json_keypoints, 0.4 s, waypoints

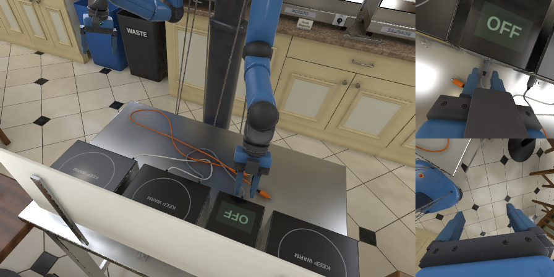R 353 -307 183, 20 -7 -98, 81 -55 20, 94. L 517 428 74, 38 15 -91, 36 -93 0, 32. Base. Camera 915 509 680, -60 -33 -73, -54 84 7
{"right": {"points": [329.0, -298.7, 300.7, 307.3, -274.9, 171.9, 399.3, -338.1, 195.1]}, "left": {"points": [471.4, 410.8, 183.1, 526.5, 404.5, 73.6, 507.8, 452.4, 73.5]}, "base": [0.0, 0.0, 0.000]}

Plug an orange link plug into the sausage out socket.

{"right": {"points": [329.3, -298.7, 300.7, 307.6, -274.8, 171.8, 399.5, -338.1, 195.1]}, "left": {"points": [455.4, 397.7, 193.7, 510.4, 412.8, 85.0, 475.6, 450.8, 84.9]}}
